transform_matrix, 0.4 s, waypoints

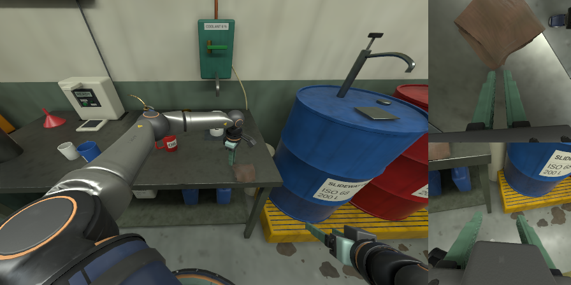R 394 -104 975, 57 23 -79, 37 -93 0, 54. L 537 250 896, 0 -2 -100, -100 -6 0, 12. Camera 110 49 1396, 63 45 -64, 58 -82 0
right matrix: 0.733 0.369 0.572 0.394 0.291 -0.929 0.227 -0.104 0.615 -0.001 -0.788 0.975; gripper: 0.054
left matrix: 0.057 -0.998 0.003 0.537 -0.998 -0.057 -0.025 0.250 0.025 -0.001 -1.000 0.896; gripper: 0.012

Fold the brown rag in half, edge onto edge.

right matrix: 0.733 0.369 0.571 0.394 0.291 -0.929 0.227 -0.104 0.615 -0.001 -0.789 0.974
left matrix: -0.437 -0.899 -0.002 0.544 -0.899 0.437 -0.019 0.247 0.018 -0.006 -1.000 0.896
